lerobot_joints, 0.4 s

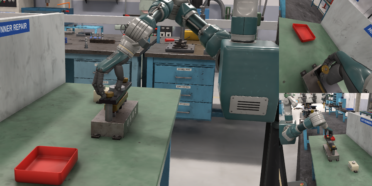R joints 128 36 -115 124 81 -53 65, 458 10 143, -1 0 -100, 87 48 -1, 22, tips 16 29 124, 21 66 126, 4 67 126, -12 60 122, -28 62 110. Torso joints 575. Base. Camera 170 1202 450, 15 -96 -24, -99 -16 2
{"j1.pos": 128.0, "j2.pos": 35.8, "j3.pos": -115.1, "j4.pos": 124.4, "j5.pos": 80.9, "j6.pos": -52.7, "j7.pos": 65.3, "grip.pos": 23, "thumb_x.pos": 16.0, "thumb_y.pos": 28.9, "thumb_z.pos": 123.9, "index_x.pos": 21.2, "index_y.pos": 66.0, "index_z.pos": 125.7, "middle_x.pos": 3.8, "middle_y.pos": 66.5, "middle_z.pos": 125.6, "ring_x.pos": -12.4, "ring_y.pos": 60.3, "ring_z.pos": 121.9, "little_x.pos": -27.5, "little_y.pos": 61.9, "little_z.pos": 109.6, "t1.pos": 574.8, "forward.pos": 0.0, "left.pos": 0.0, "turn_left.pos": 0.0}

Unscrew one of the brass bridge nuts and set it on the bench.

{"j1.pos": 119.1, "j2.pos": 42.5, "j3.pos": -109.4, "j4.pos": 115.9, "j5.pos": 108.1, "j6.pos": -44.8, "j7.pos": 3.1, "grip.pos": 8, "thumb_x.pos": 14.7, "thumb_y.pos": 46.4, "thumb_z.pos": 118.0, "index_x.pos": 20.3, "index_y.pos": 54.1, "index_z.pos": 122.4, "middle_x.pos": 3.8, "middle_y.pos": 59.4, "middle_z.pos": 122.9, "ring_x.pos": -12.5, "ring_y.pos": 61.0, "ring_z.pos": 121.9, "little_x.pos": -27.5, "little_y.pos": 61.8, "little_z.pos": 109.6, "t1.pos": 574.5, "forward.pos": -0.1, "left.pos": 0.0, "turn_left.pos": 0.0}
